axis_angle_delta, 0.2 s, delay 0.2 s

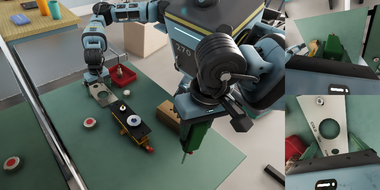R 493 -246 854, 0 -1 -100, 100 0 0, 105. L 499 327 1137, -1 0 -100, 93 -37 -1, 42. Base. Camera 767 456 1517, -45 -56 -69, -79 61 2

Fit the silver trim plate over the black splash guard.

right gripper: 8.1
left position: 0.0 0.0 0.1; gripper: 3.0
base: 0.0 0.0 0.0
